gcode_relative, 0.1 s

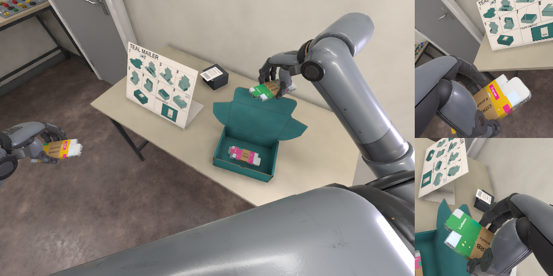R 461 -327 1192, -1 0 -100, 99 15 -1, 54, tips 17 11 124, 27 80 124, 6 81 124, -16 81 121. L 471 329 1124, 0 0 -100, -99 14 0, 54, tips 17 -12 123, 27 -83 125, 6 -82 124, -16 -82 121. Base. Head -17 59. Camera 116 -19 1581, 50 -15 -85, -29 -96 0

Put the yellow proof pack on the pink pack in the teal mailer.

T1 G91 G1 X0.0 Y0.0 Z0.0 A0.0 B0.0 C0.0 S39.2
T2 G91 G1 X0.0 Y0.0 Z0.0 A0.0 B0.0 C0.0 S38.8
M100 (base) 0.0 0.0 -3.6
